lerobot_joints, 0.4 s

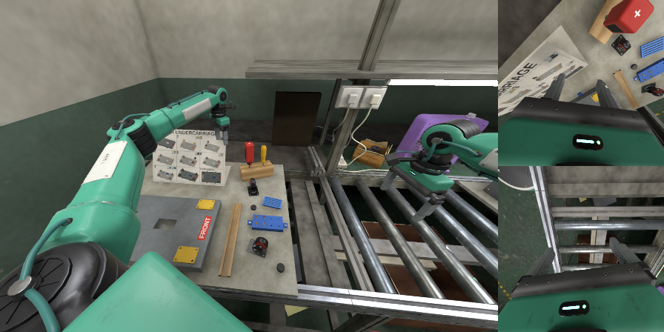R joints 102 34 -97 87 -81 91 -72, 639 -182 264, 0 -1 -100, 82 58 0, 110. L joints 93 53 -84 58 89 -98 -16, 685 529 259, -1 -2 -100, -36 -93 2, 62. Torso joints 614. Base. Camera 117 32 644, 69 41 -59, 51 -86 0
{"right_j1.pos": 101.7, "right_j2.pos": 33.5, "right_j3.pos": -96.6, "right_j4.pos": 87.3, "right_j5.pos": -80.6, "right_j6.pos": 91.2, "right_j7.pos": -71.9, "right_grip.pos": 100, "left_j1.pos": 92.8, "left_j2.pos": 52.9, "left_j3.pos": -84.4, "left_j4.pos": 58.2, "left_j5.pos": 89.0, "left_j6.pos": -98.4, "left_j7.pos": -15.7, "left_grip.pos": 57, "t1.pos": 613.6, "forward.pos": 0.0, "left.pos": 0.0, "turn_left.pos": 0.0}

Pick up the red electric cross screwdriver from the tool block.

{"right_j1.pos": 101.7, "right_j2.pos": 33.5, "right_j3.pos": -96.6, "right_j4.pos": 87.4, "right_j5.pos": -80.6, "right_j6.pos": 91.2, "right_j7.pos": -71.8, "right_grip.pos": 100, "left_j1.pos": 93.6, "left_j2.pos": 40.4, "left_j3.pos": -85.8, "left_j4.pos": 48.2, "left_j5.pos": 88.5, "left_j6.pos": -96.9, "left_j7.pos": -28.9, "left_grip.pos": 57, "t1.pos": 613.8, "forward.pos": 0.0, "left.pos": 0.1, "turn_left.pos": 0.0}
